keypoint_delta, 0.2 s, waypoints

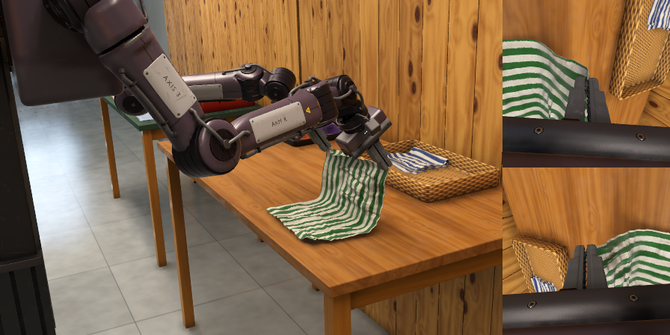R 268 412 1268, 52 82 23, -76 57 -32, 2. L 162 428 1499, 52 82 23, 75 -57 33, 3. Base. Camera 588, -2 30 95, 100 6 0

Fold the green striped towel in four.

R487509497506494504500500501 L490507496507496502500502499 B500500500
